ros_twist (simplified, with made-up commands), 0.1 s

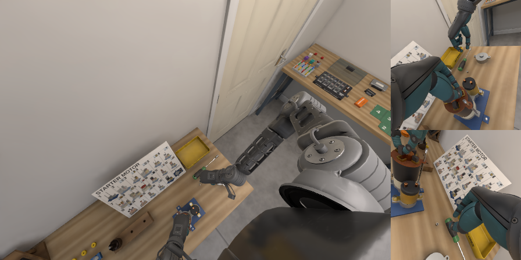R 220 -159 172, 0 0 -100, 84 55 0, 6, tips 15 31 125, 16 62 126, 6 44 74, -10 41 66. L 169 44 208, -12 -9 -99, -61 79 0, 0, tips 15 -36 124, 16 -56 125, 6 -44 63, -10 -42 56. Base. Camera 200 -46 1027, 28 -32 -90, -75 -66 0

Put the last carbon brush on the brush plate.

right_twist: {linear: {x: 0.000, y: 0.000, z: 0.000}, angular: {x: 0.00, y: 0.00, z: 0.00}}
right_gripper: {position: 0.006}
right_thumb: {thumb_x: 0.000, thumb_y: 0.000, thumb_z: 0.000}
right_index: {index_x: 0.000, index_y: 0.000, index_z: 0.000}
right_middle: {middle_x: 0.000, middle_y: 0.000, middle_z: 0.000}
right_ring: {ring_x: 0.000, ring_y: 0.000, ring_z: 0.000}
left_twist: {linear: {x: -0.001, y: 0.001, z: -0.022}, angular: {x: 0.00, y: 0.00, z: 0.00}}
left_gripper: {position: 0.000}
left_thumb: {thumb_x: 0.000, thumb_y: 0.000, thumb_z: 0.000}
left_index: {index_x: 0.000, index_y: 0.000, index_z: 0.000}
left_middle: {middle_x: 0.000, middle_y: 0.000, middle_z: 0.000}
left_ring: {ring_x: 0.000, ring_y: 0.000, ring_z: 0.000}
cmd_vel: {linear: {x: 0.000, y: 0.000}, angular: {z: 0.00}}
